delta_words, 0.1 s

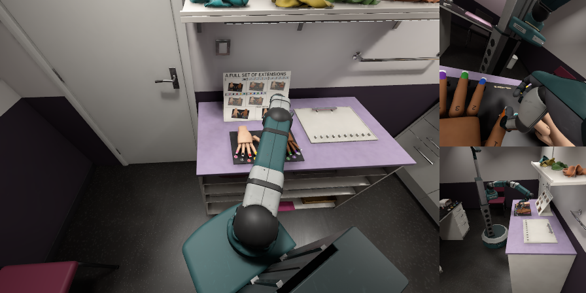R 283 730 599, 12 97 -20, -54 -11 -84, 16, tips 17 25 106, 17 69 107, 6 44 74. Base. Head -29 52. Camera 782, 0 78 62, 100 0 0

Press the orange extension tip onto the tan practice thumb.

R right 1 down 18 near 2 tipnear 1 tipleft 1 open 1t499499501i500500500m500500500 B500500500 E499500
